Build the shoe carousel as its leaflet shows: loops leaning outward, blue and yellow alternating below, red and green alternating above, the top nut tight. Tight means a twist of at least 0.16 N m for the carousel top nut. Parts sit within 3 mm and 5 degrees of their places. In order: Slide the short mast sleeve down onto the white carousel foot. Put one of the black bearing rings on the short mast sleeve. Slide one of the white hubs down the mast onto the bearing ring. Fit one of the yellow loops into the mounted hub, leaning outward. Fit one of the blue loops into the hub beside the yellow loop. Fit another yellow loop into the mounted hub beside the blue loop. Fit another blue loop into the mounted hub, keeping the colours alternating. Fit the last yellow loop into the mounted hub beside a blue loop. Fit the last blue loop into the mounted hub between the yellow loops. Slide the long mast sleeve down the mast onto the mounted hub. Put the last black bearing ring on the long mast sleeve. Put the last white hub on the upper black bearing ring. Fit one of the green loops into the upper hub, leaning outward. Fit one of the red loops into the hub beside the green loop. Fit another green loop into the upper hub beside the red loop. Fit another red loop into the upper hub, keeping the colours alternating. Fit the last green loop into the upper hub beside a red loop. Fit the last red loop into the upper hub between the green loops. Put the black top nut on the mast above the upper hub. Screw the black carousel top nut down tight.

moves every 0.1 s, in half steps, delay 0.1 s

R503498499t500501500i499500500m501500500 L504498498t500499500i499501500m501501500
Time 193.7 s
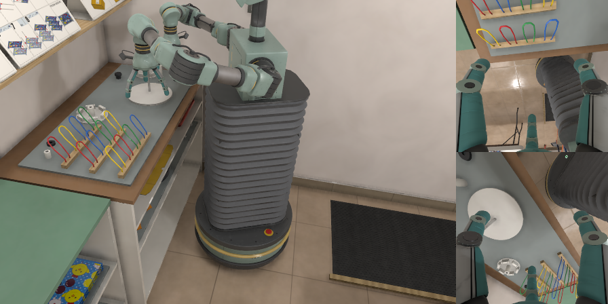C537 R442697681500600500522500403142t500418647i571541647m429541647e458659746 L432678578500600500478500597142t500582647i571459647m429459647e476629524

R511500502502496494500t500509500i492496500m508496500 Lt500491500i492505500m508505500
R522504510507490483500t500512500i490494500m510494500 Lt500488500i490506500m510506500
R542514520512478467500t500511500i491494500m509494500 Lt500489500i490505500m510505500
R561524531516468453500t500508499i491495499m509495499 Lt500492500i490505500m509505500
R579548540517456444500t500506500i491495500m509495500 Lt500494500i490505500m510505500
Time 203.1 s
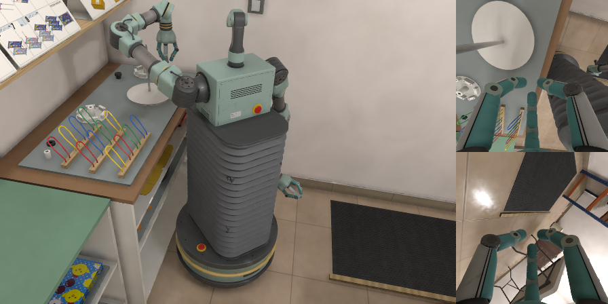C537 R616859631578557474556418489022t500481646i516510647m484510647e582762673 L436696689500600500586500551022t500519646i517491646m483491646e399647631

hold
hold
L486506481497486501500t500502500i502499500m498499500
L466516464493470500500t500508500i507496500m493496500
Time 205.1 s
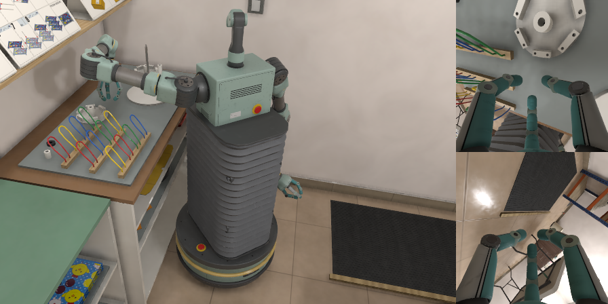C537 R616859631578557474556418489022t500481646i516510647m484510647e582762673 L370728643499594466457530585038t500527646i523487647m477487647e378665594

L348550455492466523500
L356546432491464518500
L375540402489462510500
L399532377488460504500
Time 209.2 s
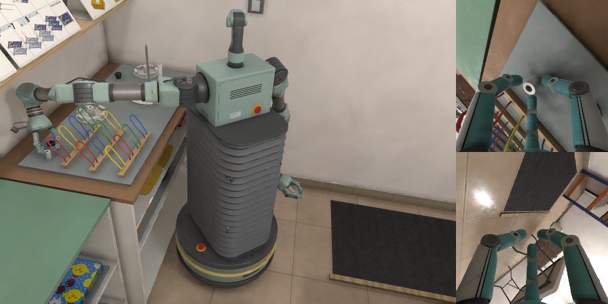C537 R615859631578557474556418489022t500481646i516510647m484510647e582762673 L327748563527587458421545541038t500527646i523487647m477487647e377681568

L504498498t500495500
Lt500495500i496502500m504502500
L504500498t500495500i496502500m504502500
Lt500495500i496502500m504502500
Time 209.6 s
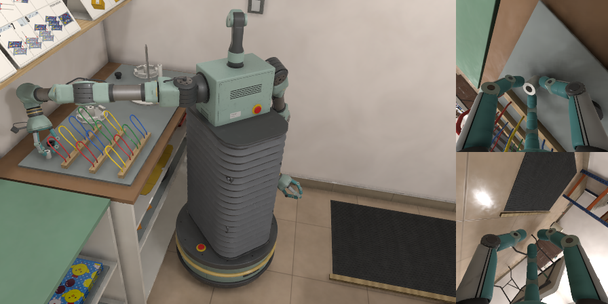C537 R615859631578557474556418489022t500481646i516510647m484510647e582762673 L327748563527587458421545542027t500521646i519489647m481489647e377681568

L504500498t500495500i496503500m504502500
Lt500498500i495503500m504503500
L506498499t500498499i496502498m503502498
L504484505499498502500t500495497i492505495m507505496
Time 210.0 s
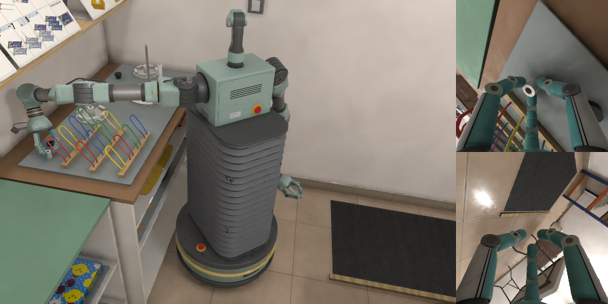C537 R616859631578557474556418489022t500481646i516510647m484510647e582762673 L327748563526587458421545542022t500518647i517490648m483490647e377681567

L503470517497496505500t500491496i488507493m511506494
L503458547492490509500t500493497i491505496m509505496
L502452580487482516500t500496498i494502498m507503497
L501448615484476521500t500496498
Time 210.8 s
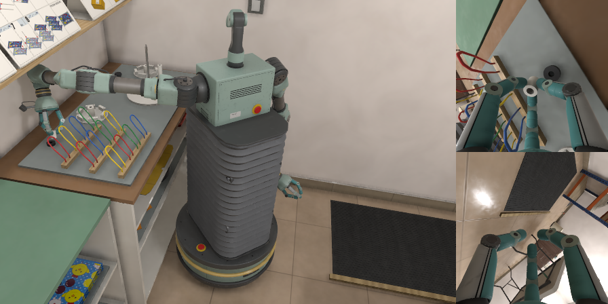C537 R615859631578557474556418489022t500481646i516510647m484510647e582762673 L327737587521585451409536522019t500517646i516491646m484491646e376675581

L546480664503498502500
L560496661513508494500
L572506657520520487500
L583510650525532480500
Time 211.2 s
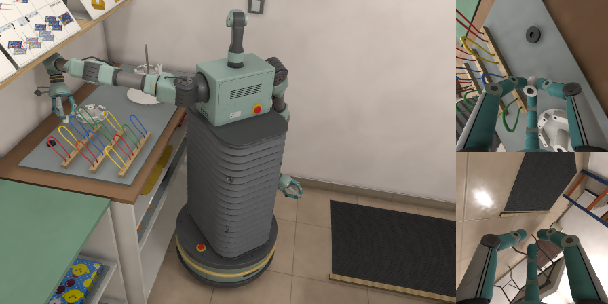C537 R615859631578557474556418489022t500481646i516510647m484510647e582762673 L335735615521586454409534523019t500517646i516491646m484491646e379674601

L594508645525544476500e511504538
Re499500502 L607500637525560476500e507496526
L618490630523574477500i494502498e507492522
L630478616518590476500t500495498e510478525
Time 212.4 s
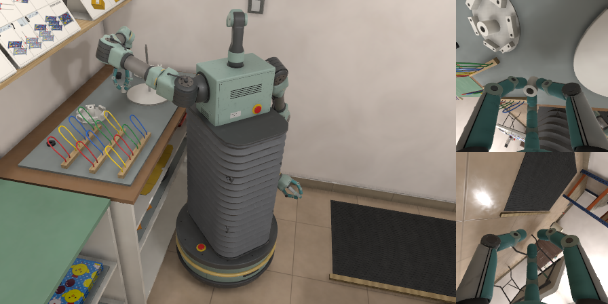C537 R616859631578557474556418489022t500481646i516510647m484510647e582762673 L388722666495590457520543588019t500516646i516491646m484491646e388660620

L587380590512582496500
L572368588518572502500
L558360586522564507500e569416533
L551354583524556511500
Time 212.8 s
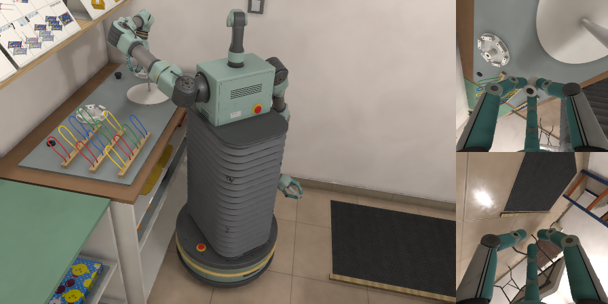C537 R616859631578557474556418489022t500481646i516510647m484510647e582762673 L401701682478593470559537571019t500516646i516491646m485491646e401643630

L545354582523552515500
L539362576522548517500t500495497i492503496m508504496
L534376568520544518500t500496498i493502497m506503497
L527408551515534514500
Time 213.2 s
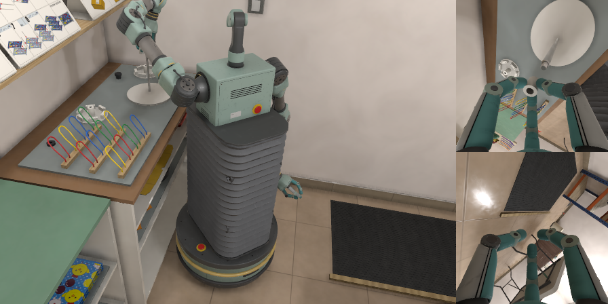C537 R616859631578557474556418489022t500481646i516510647m484510647e582762673 L407683694467593487573534559019t500517646i516491646m484491646e409634633

L517440535512524510500
L510470518i494503498m507503497
hold
L500494500502502501500
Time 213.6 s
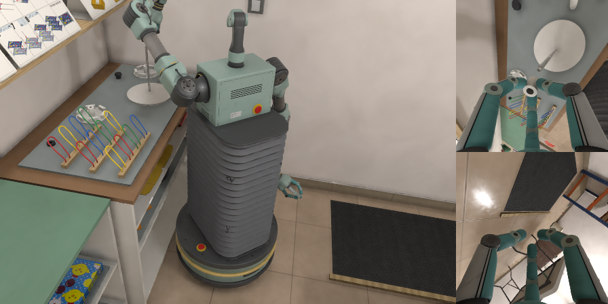C537 R616859631578557474556418489022t500481646i516510647m484510647e582762673 L410673700461592497578535552019t500517646i516491646m484491646e416628634

hold
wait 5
L496500495
hold
hold
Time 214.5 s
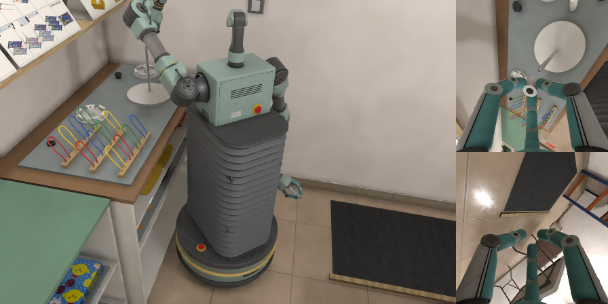C537 R616859631578557474556418489022t500481646i516510647m484510647e582762673 L409673700461592497578535551019t500517646i516491646m484491646e416627634

hold
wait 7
L498502506499500490500
L497508515499500483500
L497516522498500477500
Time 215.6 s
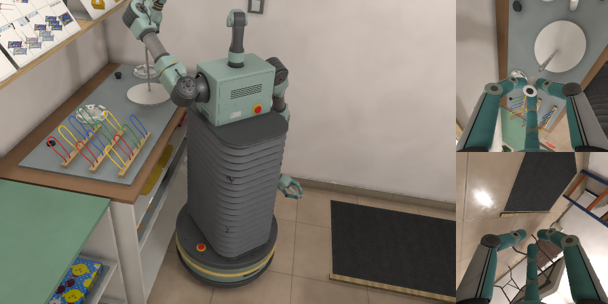C537 R616859631578557474556418489022t500481646i516510647m484510647e582762673 L409673700461592497578535551019t500517646i516491646m484491646e416628634

L499520521500500478500
L498522513
L499524504t500497499i493502497
L500522500
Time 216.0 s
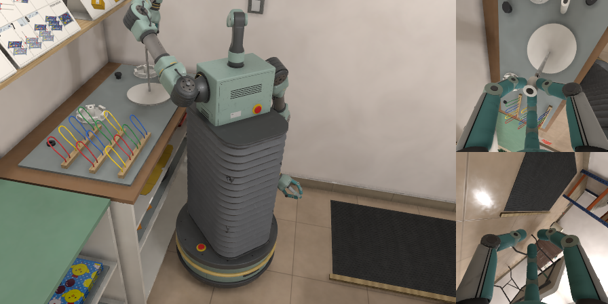C537 R616859631578557474556418489022t500481646i516510647m484510647e582762673 L409677704472596496582526551019t500517646i516491646m484491646e415631637

L501524498
L499524497t500496498
L499522497
hold
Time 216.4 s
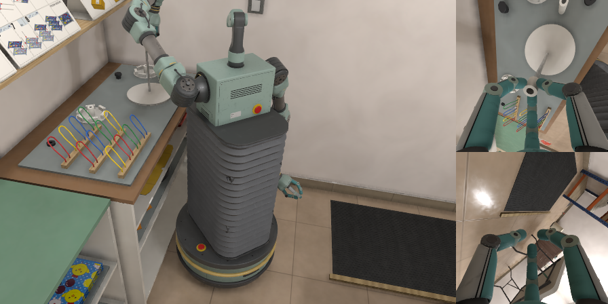C537 R616859631578557474556418489022t500481646i516510647m484510647e582762673 L409681704473596497582525551019t500517646i515491646m484491646e413634637

hold
hold
hold
L501514498498502499500
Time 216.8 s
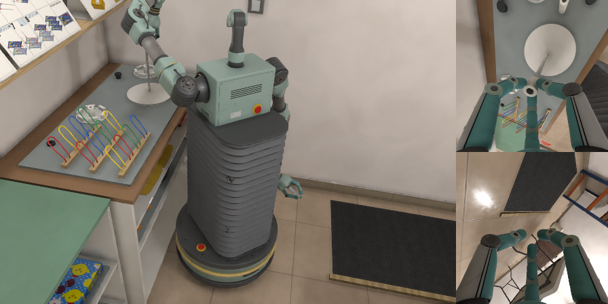C537 R616859631578557474556418489022t500481646i516510647m484510647e582762673 L409682704473596497582525551019t500517646i515491646m484491646e413635637

L501530498497502501500
L501548498490504508500
L503556499482504517500
L504562501471506526500
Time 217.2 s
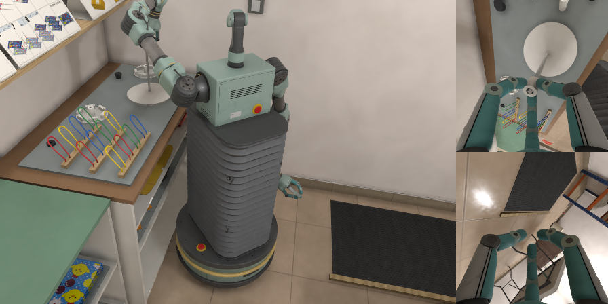C537 R616859631578557474556418489022t500481646i516510647m484510647e582762673 L409688704470595493582529549019t500517646i515491646m484491646e413637639

L504568501466508530500
L504570501469508530500e547536560
L504574498475506524500t500497499i494504497m508503496
L501580496
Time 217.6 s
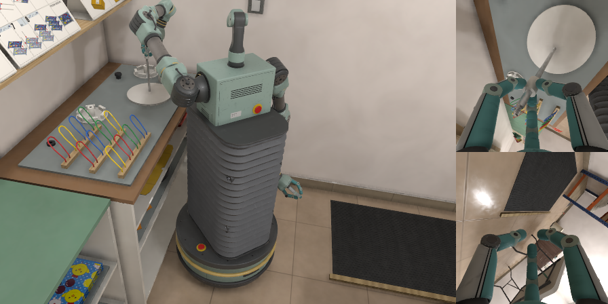C537 R616859631578557474556418489022t500481646i516510647m484510647e582762673 L409697705457588481578547541020t500516645i515489646m484491646e419640646

L499588494492502509500i493506496m509504496
L498592496t500497499i491507495m510504495
L498596496t500496499i490507495m511505495
L498596496i489507495
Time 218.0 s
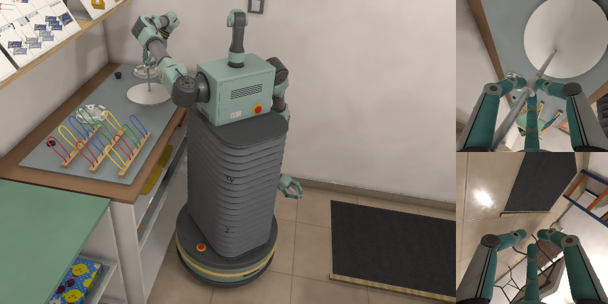C537 R616859631578557474556418489022t500481646i516510647m484510647e582762673 L410710704452585477576553537019t500516645i516490646m484491646e419647650

L496598495
L496598495
L496598495i489507494
L496596495
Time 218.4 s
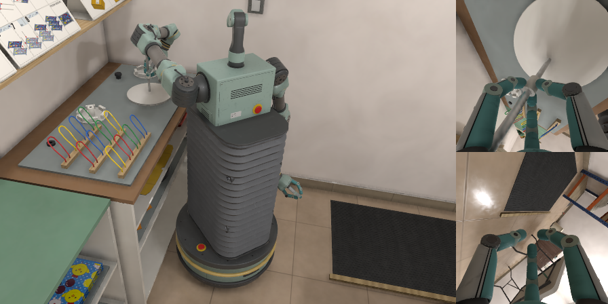C537 R616859631578557474556418489022t500481646i516510647m484510647e582762673 L410725704452585477576553537019t500516645i516490646m484491646e417656653

L496592495e491574513
L496576495
L496560495
L496542495
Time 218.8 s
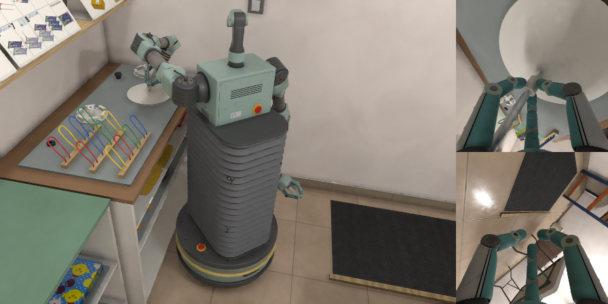C537 R616859631578557474556418489022t500481646i516510647m484510647e582762673 L410739704452585477576553537019t500516645i516490646m485491646e415666654

L496532495
L498520496
Lm512504494
hold
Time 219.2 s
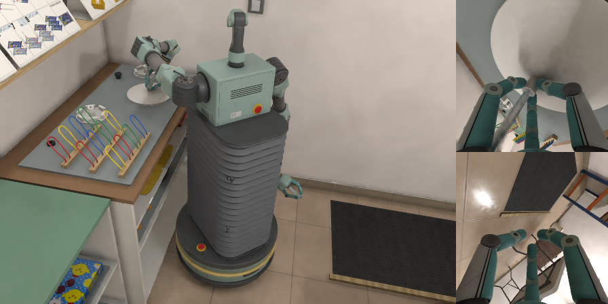C537 R616859631578557474556418489022t500481646i516510647m484510647e582762673 L410743704452585477576553537019t500515645i516490646m485491646e415670655

L496504495
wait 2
Lt500499500i495504497m506503497
Lt500501500i500501500m500501500
Lt500502500i501499500m499499500
Lt500503500i502499500m498499500
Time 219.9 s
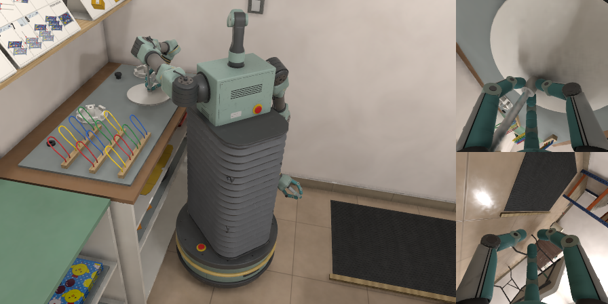C537 R616859631578557474556418489022t500481646i516510647m484510647e582762673 L410743704452585477576553537020t500515644i517489646m484490646e415670655

Lt500504500i503498500m497498500
Lt500509501i507497500m493496500
Lt500517502i510495500m489494500
Lt500520502m490495500
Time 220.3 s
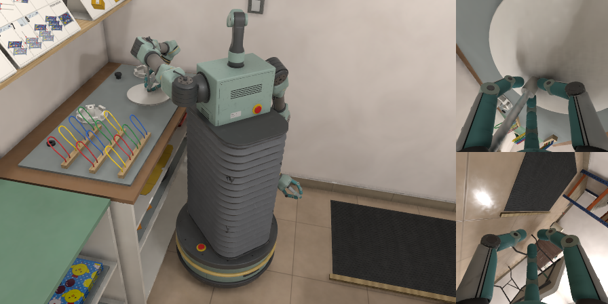C537 R616859631578557474556418489022t500481646i516510647m484510647e582762673 L409744704452585477576553537028t500519644i521487647m481488646e415671655

Lt500521503
Lt500520503
Lt500521504
Lt500521504i501500500
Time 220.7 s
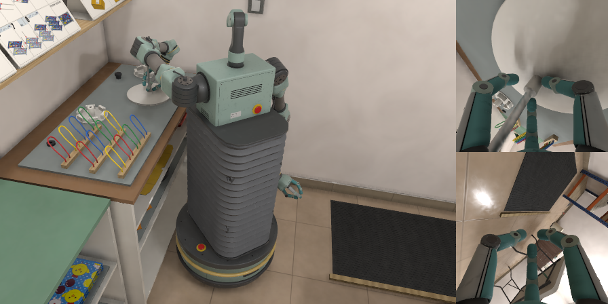C537 R616859631578557474556418489022t500481646i516510647m484510647e582762673 L408743704452585477576553537046t500527643i528483646m471483646e415670655

L512494503t500522505
L522474510t500523505
L536452514t500524505
L544430517
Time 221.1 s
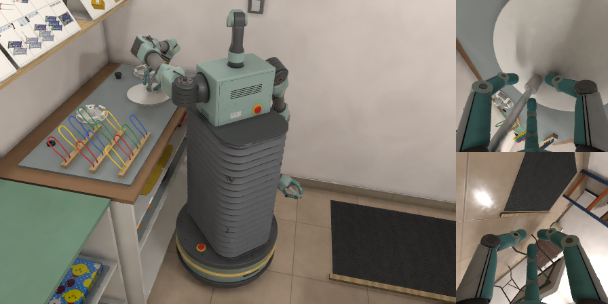C537 R616859631578557474556418489022t500481646i516510647m484510647e582762673 L410741705452585477576553537053t500536646i529483647m471483646e415669655

L552410512506494502500
L560392503516482508500t500490499
L569378490527470513500t500484498
L580368480537460517500t500485498
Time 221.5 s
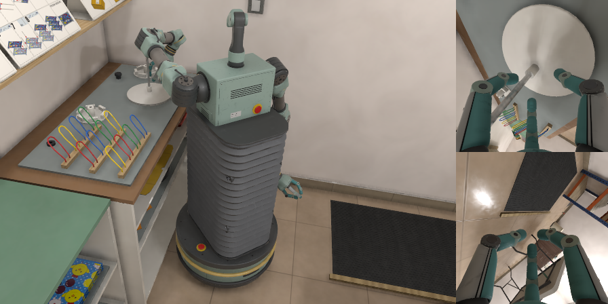C537 R616859631578557474556418489022t500481646i516510647m484510647e582762673 L418728707451585478573553543059t500546648i529483647m471483646e420661656

L573364469543452518500t500492499e515414477
L556370455546446518500e500420464
L516392436547444516500
L470420418544444510500
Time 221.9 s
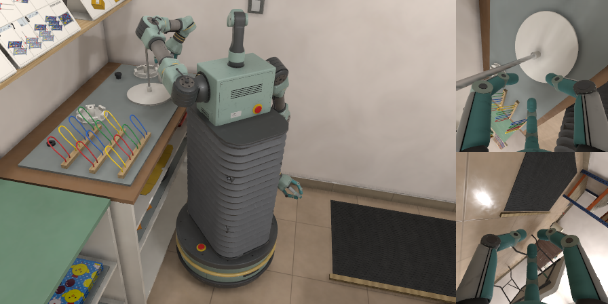C537 R616859631578557474556418489022t500481646i516510647m484510647e582762673 L428708703448584485554546570052t500534647i529483647m471483646e423648653

L427452404539444506500
L394480395532448502500
L376498390529450500500
L367508389525452498500e383528376
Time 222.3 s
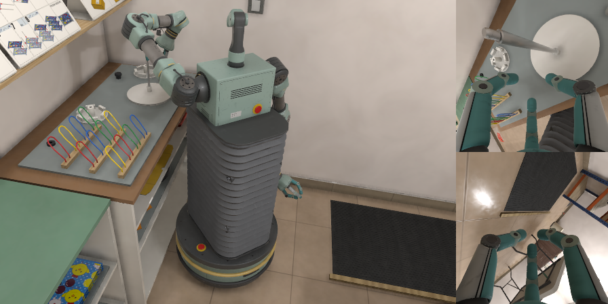C537 R616859631578557474556418489022t500481646i516510647m484510647e582762673 L415701687449585488527529592052t500534647i529483647m471483646e406642636

L364510387524452499500e393532368
L364512387523452498500e408526363
L364512387522452500500
L363512389522452500500
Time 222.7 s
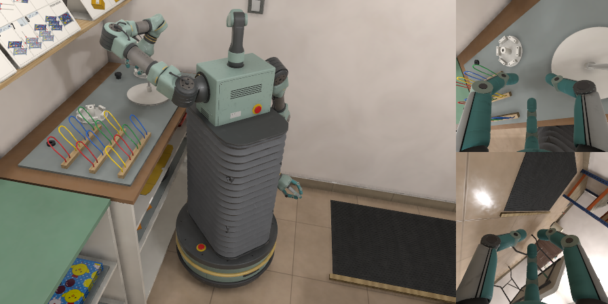C537 R616859631578557474556418489022t500481646i516510647m484510647e582762673 L397703672453587487506518598052t500534647i529483647m471483646e393646621

L364516390523450501500
L363522391525448502500
L364532394527444503500
L364542397529438507500
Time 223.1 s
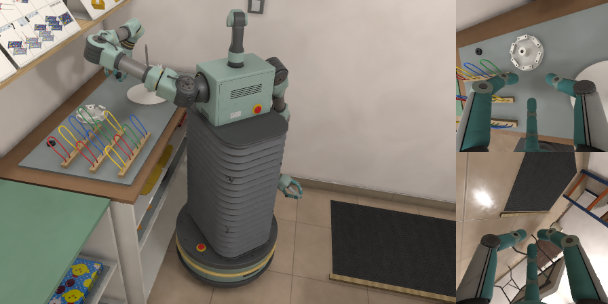C537 R616859631578557474556418489022t500481646i516510647m484510647e582762673 L376706656457589486480505598052t500534647i529483647m471483646e383650599

L367552401532434509500
L370564403533430512500
L374572408536426514500
L376582412538422515500
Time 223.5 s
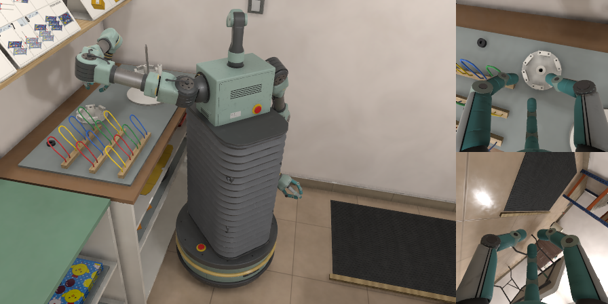C537 R616859631578557474556418489022t500481646i516510647m484510647e582762673 L355714641458590486447488584052t500534647i529483647m471483646e378661581

L378588416541420517500
L382592413543418518500
L389588403542418516500
L401578388542418509500
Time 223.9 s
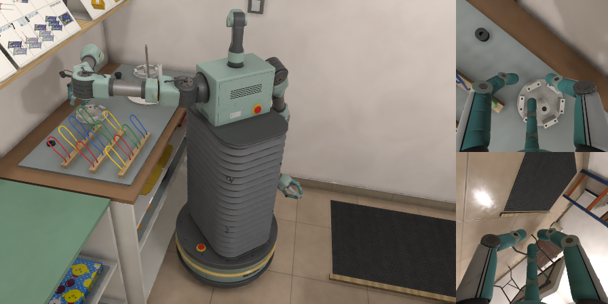C537 R615859631578557474556418489022t500481646i516510647m484510647e582762673 L336728628457589487420468551052t500534647i529483647m471483646e377672569

L420562366542422499500
L441542349540426490500
L460524338535434483500
L475510338529440478500
